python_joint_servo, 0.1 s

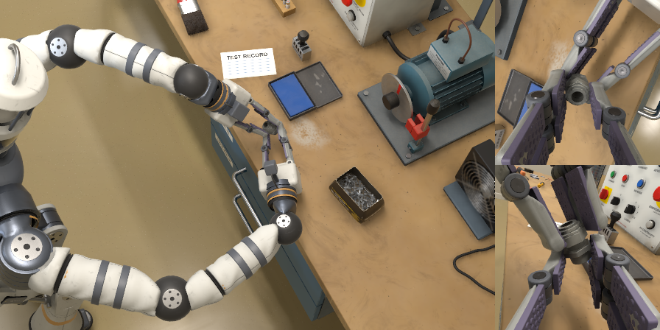R joints 101 44 116 58 151 57 -98, 635 -172 75, 39 91 -11, 89 -34 30, 23. L joints 145 -16 68 42 -72 -55 -15, 619 -153 108, 58 -30 -76, -81 -36 -47, 23. Torso joints 326. Camera 194 -847 1601, 21 38 -90, 89 -46 1
right.servo_j([1.758, 0.769, 2.029, 1.017, 2.642, 1.000, -1.718])
right.gripper.move(0.023)
left.servo_j([2.533, -0.275, 1.187, 0.731, -1.256, -0.965, -0.254])
left.gripper.move(0.023)
torso.move(0.326)

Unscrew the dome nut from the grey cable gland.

right.servo_j([1.755, 0.769, 2.030, 1.014, 2.646, 1.002, -1.716])
right.gripper.move(0.000)
left.servo_j([2.536, -0.272, 1.180, 0.740, -1.251, -0.959, 0.216])
left.gripper.move(0.013)
